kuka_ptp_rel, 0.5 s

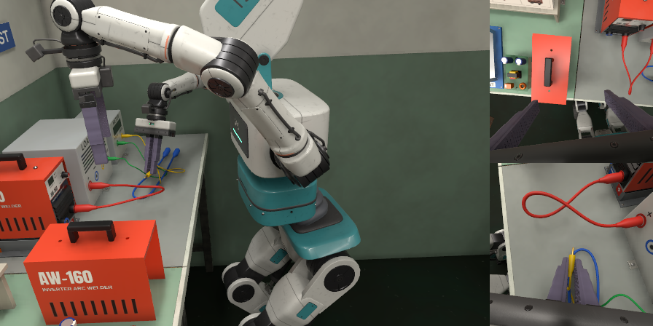R joints 95 79 -88 130 -83 68 -4, 398 -224 866, 25 37 -89, 82 -57 -1, 11. L joints 147 16 -130 59 -36 105 -149, 478 175 1146, 0 0 -100, 0 -100 0, 128. Torso joints 240. Base. Camera 372 995 1484, -21 -86 -46, -97 25 -4

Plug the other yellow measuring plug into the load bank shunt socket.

R: PTP_REL {A1 1.99, A2 -0.03, A3 0.84, A4 -0.05, A5 -14.49, A6 6.60, A7 38.48}
R: GRIP(0.1)
L: PTP_REL {A1 -0.01, A2 0.10, A3 -0.03, A4 0.27, A5 -0.02, A6 -0.19, A7 0.07}
SET_torso({t1 1.1})
